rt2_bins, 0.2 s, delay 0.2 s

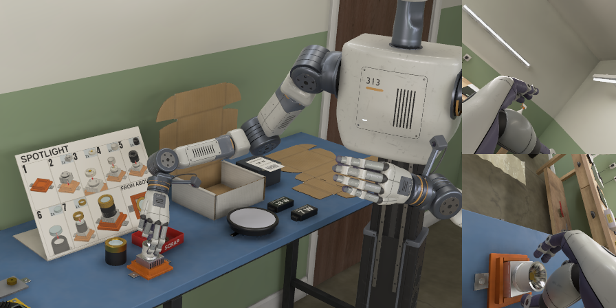R 329 -547 76, 18 -21 -96, 78 62 1, 58, tips 15 10 125, 24 83 126, 6 83 125, -10 41 62, -22 40 55. L 597 42 523, 22 -97 10, -89 -24 -39, 96, tips 15 12 123, 21 -106 124, 4 -106 125, -13 -107 122, -28 -104 102. Base. Camera 1896 445 1043, -84 -41 -35, -45 89 4

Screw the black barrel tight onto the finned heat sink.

0 131 111 141 125 132 139 62 128 121 128 128 134 128 128 134 128 128 128 129 127 128 129 128 128 128 128 128 128 0 128 128 128 128 128 128 128 128 128 128 128 128 128 128 128 128 128 128
